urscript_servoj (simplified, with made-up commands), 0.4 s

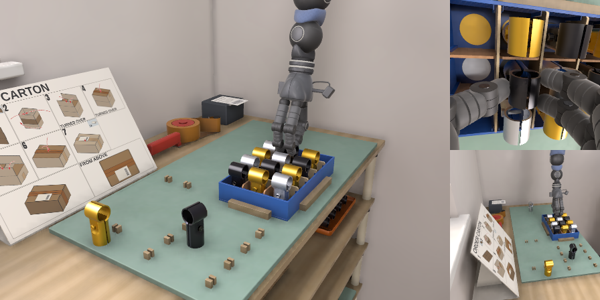R joints 13 123 -98 124 8 1 77, 133 -750 98, 24 4 -97, 96 14 24, 28, tips 0 -26 176, 15 25 178, -15 24 178. Torso joints 876. Base. Camera 949 -264 470, -70 -60 -38, -65 76 -1
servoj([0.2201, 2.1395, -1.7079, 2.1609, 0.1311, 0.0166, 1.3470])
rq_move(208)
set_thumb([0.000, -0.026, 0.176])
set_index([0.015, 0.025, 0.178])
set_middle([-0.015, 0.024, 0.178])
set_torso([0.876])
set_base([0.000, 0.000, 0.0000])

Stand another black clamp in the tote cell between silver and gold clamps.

servoj([0.2181, 2.1301, -1.7063, 2.1573, 0.1262, 0.0063, 1.3473])
rq_move(210)
set_thumb([0.000, -0.027, 0.176])
set_index([0.015, 0.026, 0.178])
set_middle([-0.015, 0.025, 0.178])
set_base([0.000, 0.000, 0.0001])
